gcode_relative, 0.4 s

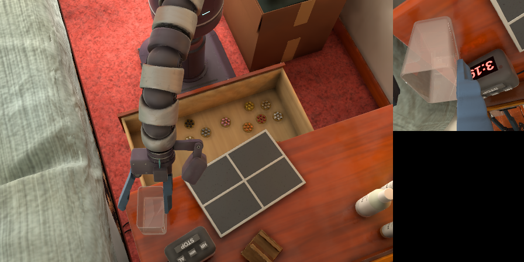R 795 -328 279, 47 -16 -87, 32 95 0, 100. Camera 1045 -329 1364, -36 13 -92, 33 94 0

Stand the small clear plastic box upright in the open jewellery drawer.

G91 G1 X0.5 Y-0.4 Z-0.4 A0.1 B0.1 C0.0 S68.4
